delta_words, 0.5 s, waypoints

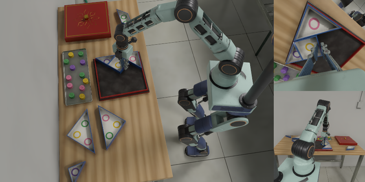R -84 1328 904, 0 100 -1, 83 0 -55, 14. Base. Camera 1378, -1 88 48, 100 1 0

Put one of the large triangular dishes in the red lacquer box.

R left 4 up 29 near 80 ccw 1 open 8
